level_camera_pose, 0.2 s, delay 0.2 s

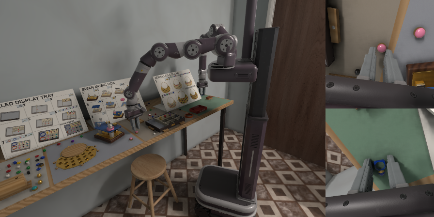R 350 484 1558, 0 100 1, -93 0 -36, 30. L -200 460 899, 1 100 1, -78 1 -63, 18. Base. Camera 497, -3 36 93, 100 7 0
R587621640500600501407500464030 L450615475501600501422501437018 B500500500

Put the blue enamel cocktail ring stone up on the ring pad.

R587621639500600501407500464000
